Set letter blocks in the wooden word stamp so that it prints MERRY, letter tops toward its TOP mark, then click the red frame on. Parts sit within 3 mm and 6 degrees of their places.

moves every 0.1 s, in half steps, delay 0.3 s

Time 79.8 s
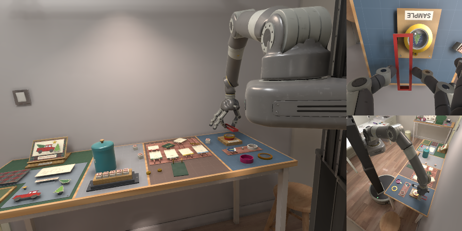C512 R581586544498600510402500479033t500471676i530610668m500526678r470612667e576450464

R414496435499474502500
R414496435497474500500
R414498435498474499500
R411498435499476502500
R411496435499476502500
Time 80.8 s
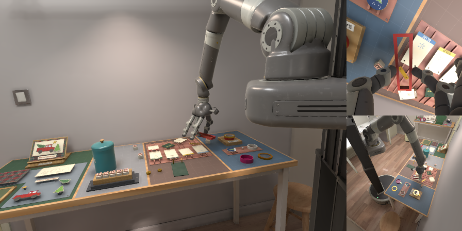C512 R535585510494600507423500437033t500471676i530610668m500526678r470612667e556433453

R414498435500476500500
R412498434500474500500
R411496435500474500500
R414496435499476502500
R414498435499476502500
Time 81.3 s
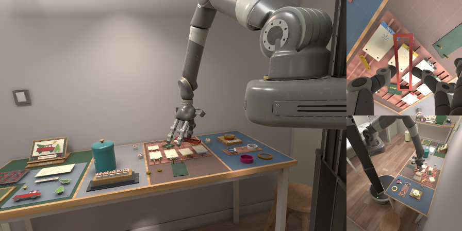C512 R511584491493600505440500420033t500471676i530610668m500526678r470612667e542430446

R415498436500474500500
R414496435500474500500
R412496434500474500500
R414498435500474500500
R413498436500476500500e449510461
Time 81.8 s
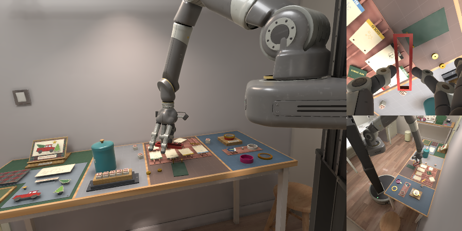C512 R486583473491600503462500407033t500471676i530610668m500526678r470612667e528429437

R413496436500476500500
R414496435500474500500
R414498435499474502500
R414498435499476502500
R415502436500478500500
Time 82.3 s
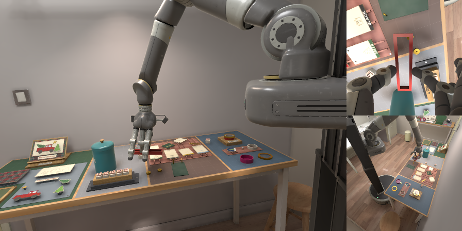C512 R461582455491600501486500401033t500471676i530610668m500526678r470612667e515431427

R418508439502480501500
R431516449500486503500
R446522459499492502500
R469528478
R486528491
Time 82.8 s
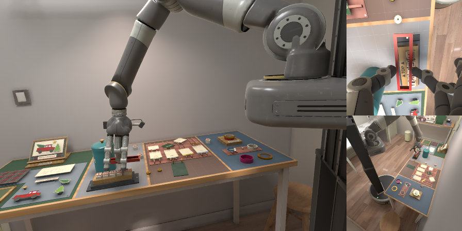C512 R438583437491600499509500400033t500471676i530610668m500526678r470612667e503438419

R498518499
hold
hold
hold
R497502500502500494500
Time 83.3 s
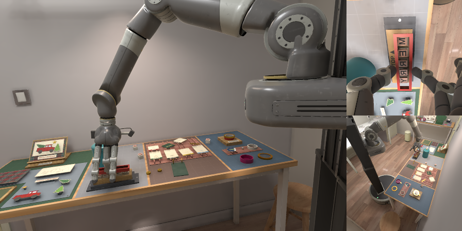C512 R429590431491600498512499401033t500471676i530610668m500526678r470612667e498445416

R496502502505500491500
R494504501
R497506500501500498500
R502508501
R502510501
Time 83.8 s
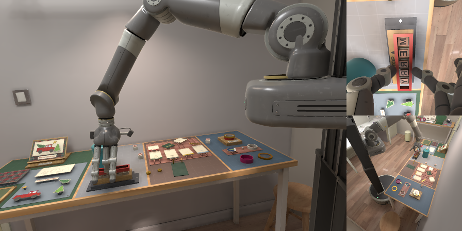C512 R429590431494600500512501401033t500471676i530610668m500526678r470612667e496446414

R500512500
R500510500
R500508500
R500508500
hold
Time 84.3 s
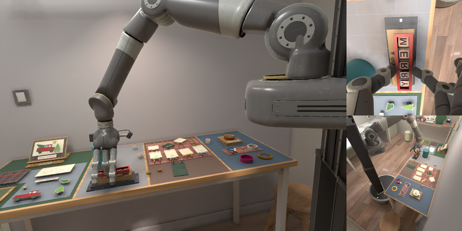C512 R429592431495600500512501401033t500471676i530610668m500526678r470612667e495449414

R502502501
hold
hold
hold
Rt500502499m500498499
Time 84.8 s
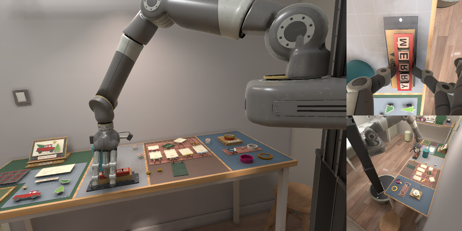C512 R429594431495600501512501401033t500471676i530610668m500526678r470612667e494450414

Rt500499500m500499500
Rt500498500m500501500
Rt500497500m500503500
Rt500496500m500504500
Rt500497500m500503500
Rt500499500i500507495r500506495
Ri500510492r500509493
R500498500i500511492r500510492
R500492500i500508494r500507494
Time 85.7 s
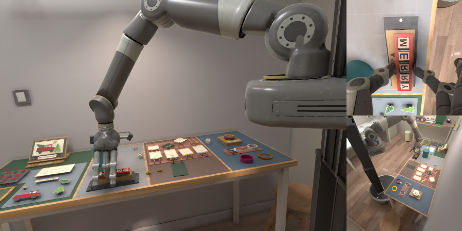C512 R429594431495600501512501401041t500467676i530611668m500531678r470612667e494450414

R500488500t500509500i500505496m500491500r500505496
R500488500t500503499i500501499m500496499r500502498
R500490500t500504499i500496503m500494499r500496504
Rt500505500i500501499m500495500r500501500
R501500498t500504500
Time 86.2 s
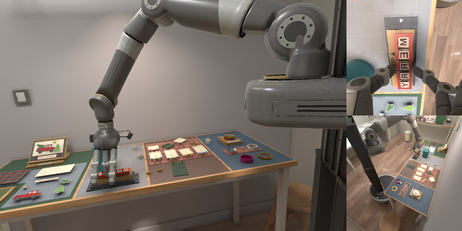C512 R429592431495600501512501401034t500470676i530624658m500527678r470624657e495449414

R501504498t500504500m500496500
R500508500t500501500i500501499e494506492
R499510502t500503499i500496504m500495498r500498501e494508495
R500510500i500493506m500496499r500496503
R499514502i500493506r500496503
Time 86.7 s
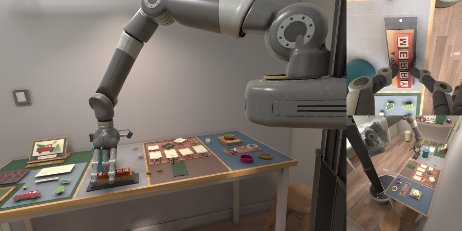C512 R429592431495600500512501401023t500475676i530624657m500521678r470623658e495448414

R500518503r500499500
R500522503i500496503
R500524503i500496503r500503497
R500526503
Ri500497502
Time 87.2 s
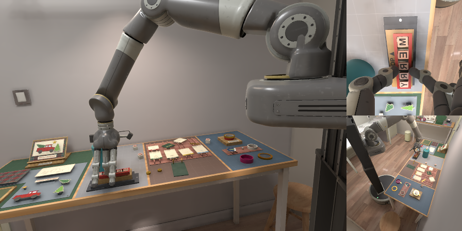C512 R429593431495600500512501401022t500476675i530617663m500521676r470613667e494449413

hold
R500526503
Ri500498501
hold
R500522503
R500518503i500501500
R500512503t500499501i500502499m500499502r500507495
R500506503t500489501i500506495m500509502r500508494
R500502503t500479501i500511491m500521502
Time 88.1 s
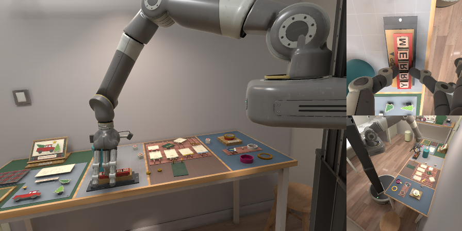C512 R429593431494600500513501401022t500476675i530611668m500521676r470611668e494449414

R502500501t500477501i500512491m500525502r500505496
R500494500m500519500r500505495
R498490499500500500500m500509500r500505495
R500484497m500503500r500505496
R501468498r500503497
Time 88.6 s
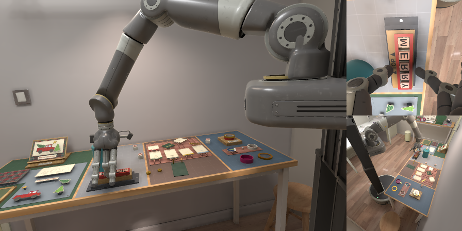C512 R429593431495600500512501401055t500460676i530622659m500538679r470619662e494449414

R502446494i500502498r500503497
R504426485r500505496
R506424477r500503497
R506432474
R505446478i500503497r500505496
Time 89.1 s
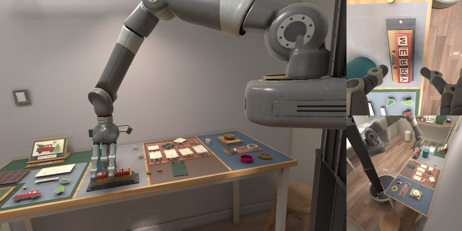C512 R429585431495600500512501401072t500452676i530623659m500547678r470618663e497443413

R504462483r500503497
R502478488
R501492496r500505496
Rr500505496
R500500500
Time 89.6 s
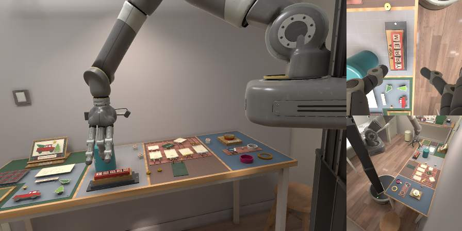C512 R431568425495600500512501401072t500452676i530623659m500547678r470619662e503430408

Rr500505496
hold
hold
Rr500503497
hold
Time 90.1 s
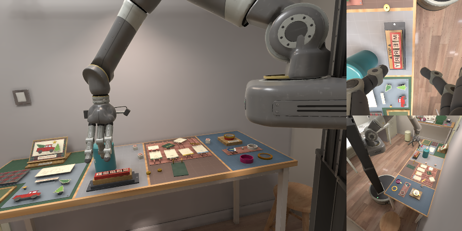C512 R431567424495600500512501401072t500452676i530622659m500547678r470622660e503429407

hold
hold
hold
hold
hold
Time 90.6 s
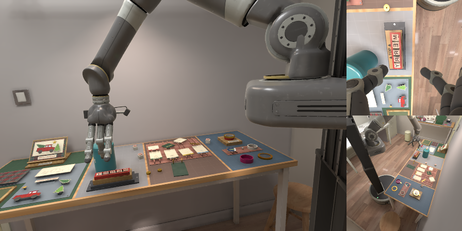C512 R431567424495600500512501401072t500452676i530622659m500547678r470622659e503429407

hold
hold
hold
hold
hold
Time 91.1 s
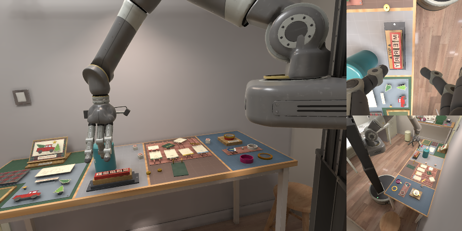C512 R431567424495600500512501401072t500452676i530622659m500547678r470622659e503429407

done
